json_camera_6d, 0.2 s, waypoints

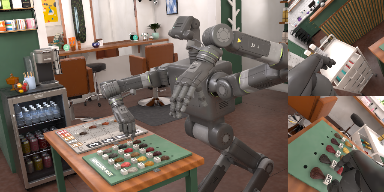R -65 177 1406, 8 96 25, 53 18 -83, 20, tips 15 22 124, 15 72 126, 7 43 74, -10 40 66, -21 39 59. L 133 34 929, 8 96 26, 84 -20 50, 96, tips 15 12 123, 21 -106 124, 4 -106 125, -13 -107 122, -28 -104 102. Base. Camera 1430, -8 -96 -26
{"right": {"position": [-0.065, 0.177, 1.406], "rotation": [0.847, -0.198, 0.493, 0.526, 0.178, -0.832], "gripper": 0.020, "thumb": [0.015, 0.022, 0.124], "index": [0.015, 0.072, 0.126], "middle": [0.007, 0.043, 0.074], "ring": [-0.010, 0.040, 0.066], "little": [-0.021, 0.039, 0.059]}, "left": {"position": [0.133, 0.034, 0.929], "rotation": [-0.532, -0.178, 0.828, 0.843, -0.205, 0.497], "gripper": 0.096, "thumb": [0.015, 0.012, 0.123], "index": [0.021, -0.106, 0.124], "middle": [0.004, -0.106, 0.125], "ring": [-0.013, -0.107, 0.122], "little": [-0.028, -0.104, 0.102]}, "base": [0.000, 0.000, 0.000]}

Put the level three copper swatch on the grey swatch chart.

{"right": {"position": [-0.065, 0.177, 1.405], "rotation": [0.846, -0.202, 0.493, 0.526, 0.168, -0.834], "gripper": 0.021, "thumb": [0.015, 0.023, 0.125], "index": [0.015, 0.071, 0.126], "middle": [0.007, 0.043, 0.073], "ring": [-0.010, 0.040, 0.066], "little": [-0.021, 0.039, 0.059]}, "left": {"position": [0.133, 0.034, 0.929], "rotation": [-0.531, -0.176, 0.829, 0.843, -0.204, 0.497], "gripper": 0.096, "thumb": [0.015, 0.012, 0.123], "index": [0.021, -0.106, 0.124], "middle": [0.004, -0.106, 0.125], "ring": [-0.013, -0.107, 0.122], "little": [-0.028, -0.104, 0.102]}, "base": [0.001, 0.000, 0.000]}
